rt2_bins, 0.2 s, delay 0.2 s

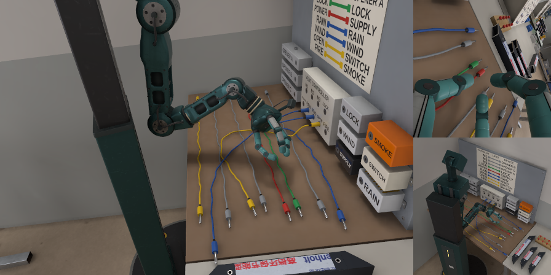R 310 -262 108, -5 -87 -49, -90 -17 40, 27, tips 0 -22 152, 19 11 152, -19 11 153. Base. Camera -55 -872 605, 21 83 -52, 94 -31 -11

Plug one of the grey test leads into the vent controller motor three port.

0 109 126 117 137 127 108 208 128 128 128 128 128 128 128 128 128 128 128 128
